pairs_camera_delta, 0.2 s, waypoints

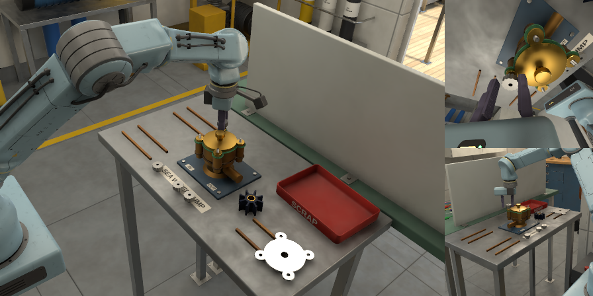R -1 -59 1071, -4 80 60, -17 59 -79, 34. Base. Camera 717, 4 -80 -60

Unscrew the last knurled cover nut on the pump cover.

position x=-6 y=+0 z=-1 rotation rx=-0.4 ry=+16.2 rz=+12.5 | base forward=+0 left=+0 turn_left=+0.0
